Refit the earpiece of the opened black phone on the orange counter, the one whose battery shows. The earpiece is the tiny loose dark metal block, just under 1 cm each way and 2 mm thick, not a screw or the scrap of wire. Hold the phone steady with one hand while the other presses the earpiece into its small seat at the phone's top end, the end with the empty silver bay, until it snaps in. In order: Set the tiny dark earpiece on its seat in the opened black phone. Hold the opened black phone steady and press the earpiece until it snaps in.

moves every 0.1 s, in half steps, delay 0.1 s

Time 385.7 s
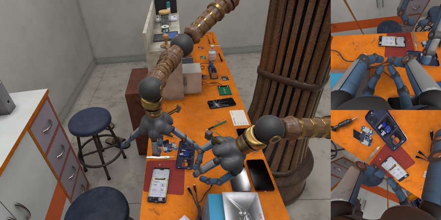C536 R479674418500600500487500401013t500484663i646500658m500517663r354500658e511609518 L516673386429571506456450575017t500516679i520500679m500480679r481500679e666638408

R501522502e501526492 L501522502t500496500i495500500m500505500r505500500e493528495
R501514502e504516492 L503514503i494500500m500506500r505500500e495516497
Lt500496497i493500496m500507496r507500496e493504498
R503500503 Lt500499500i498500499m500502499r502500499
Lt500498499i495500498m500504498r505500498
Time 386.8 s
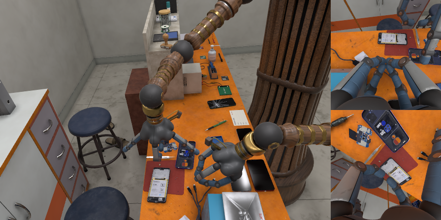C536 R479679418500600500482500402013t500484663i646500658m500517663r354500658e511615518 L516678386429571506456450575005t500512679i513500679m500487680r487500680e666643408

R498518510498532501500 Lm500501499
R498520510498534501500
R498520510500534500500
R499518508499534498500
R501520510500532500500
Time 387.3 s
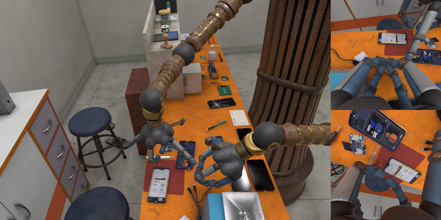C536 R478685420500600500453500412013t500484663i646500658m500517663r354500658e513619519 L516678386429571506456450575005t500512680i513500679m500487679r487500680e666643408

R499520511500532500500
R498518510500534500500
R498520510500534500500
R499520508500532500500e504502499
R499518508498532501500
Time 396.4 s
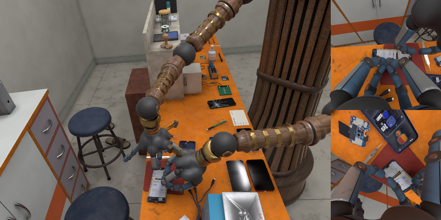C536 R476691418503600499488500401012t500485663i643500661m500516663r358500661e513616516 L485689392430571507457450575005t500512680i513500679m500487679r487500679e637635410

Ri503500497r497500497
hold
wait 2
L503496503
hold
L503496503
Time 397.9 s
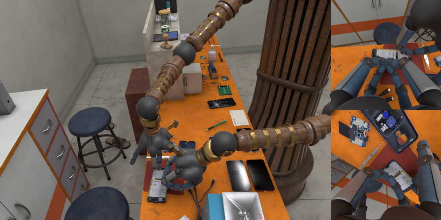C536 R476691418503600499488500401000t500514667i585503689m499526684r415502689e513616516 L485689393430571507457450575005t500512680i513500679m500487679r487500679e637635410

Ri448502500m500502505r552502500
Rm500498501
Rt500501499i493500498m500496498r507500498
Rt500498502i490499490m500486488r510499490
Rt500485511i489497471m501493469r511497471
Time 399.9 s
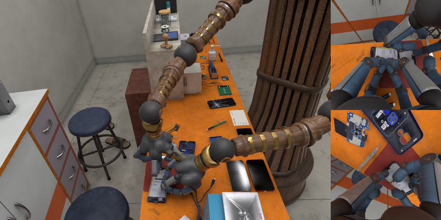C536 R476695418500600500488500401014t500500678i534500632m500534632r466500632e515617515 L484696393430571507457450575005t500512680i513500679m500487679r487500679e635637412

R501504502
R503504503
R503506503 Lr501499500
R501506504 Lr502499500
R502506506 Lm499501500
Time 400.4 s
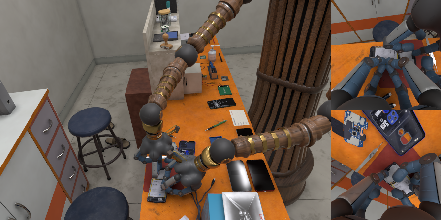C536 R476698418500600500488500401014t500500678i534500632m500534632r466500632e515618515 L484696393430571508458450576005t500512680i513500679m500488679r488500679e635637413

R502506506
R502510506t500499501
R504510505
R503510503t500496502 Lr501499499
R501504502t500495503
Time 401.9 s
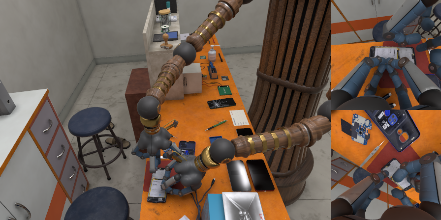C536 R475690418500600500488500401015t500500678i534500632m500534632r466500632e514616515 L484696393430571508458450576005t500512680i513500679m500488679r488500679e635637413

hold
R504492505 L501486502
R505484503 L503472500t500502499i501500499m500498500r499499499e497486490
R507474505 L509460495t500508499i507500499m500493500r493500499e504482483
R507466505 L519452489t500509500i508500500m500491500r491500500
R508460506 L535444476t500507500
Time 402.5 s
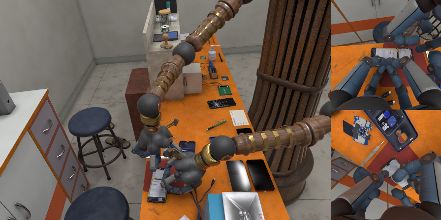C536 R476687418500600500488500401015t500500678i534500632m500534632r466500632e513616517 L485692392430571507458450576009t500515679i514500678m500486679r486500678e636635410

R509458505 L544438468500500500500
R508462504e492480496 L547438466i502500500
R507468505 L542444470
R504476505 L530458477
R503486503 L518474487e506484485
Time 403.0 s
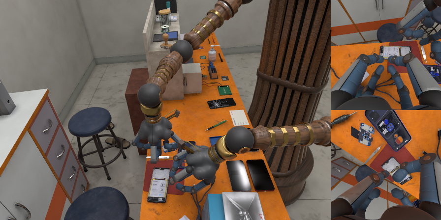C536 R477677419499600500488500401014t500500678i534500632m500534632r466500632e510613519 L496675383429570507457450575024t500522679i522500679m500478679r478500679e648633404

L509486495
R503496503
R503496503
hold
hold
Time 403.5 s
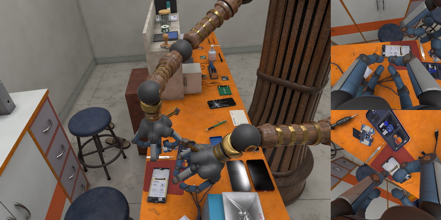C536 R478675419500600500488500401014t500500678i534500632m500534632r466500632e510613519 L498673382430571507458450575024t500522679i522500679m500478679r478500679e649632403

hold
L501498502
hold
hold
hold
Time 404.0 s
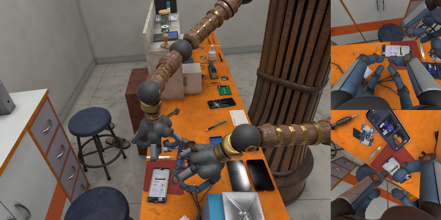C536 R478675419500600500488500401014t500500678i534500632m500534632r466500632e510613519 L498673382430571507458450575024t500522679i522500679m500478679r478500679e649632403

hold
hold
hold
hold
hold
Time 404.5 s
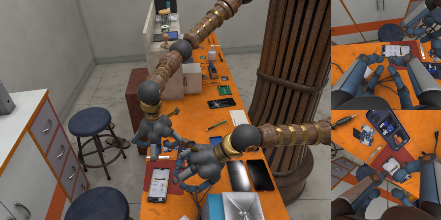C536 R478675419500600500488500401014t500500678i534500632m500534632r466500632e510613519 L498673382430571507458450575024t500522679i522500679m500478679r478500679e649632403

done
